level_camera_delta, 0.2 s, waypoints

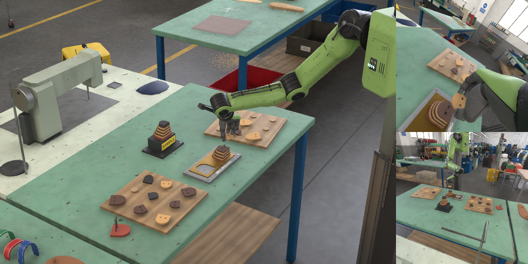R 104 1166 2021, -5 100 5, 51 -2 86, 33, tips 14 22 124, 24 70 125, 6 71 125, -10 44 56. Base. Camera 1283, 0 49 87, 100 1 0

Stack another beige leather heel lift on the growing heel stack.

R499500500500500500485t502531490i498485496m500485495r500500500 B497500509
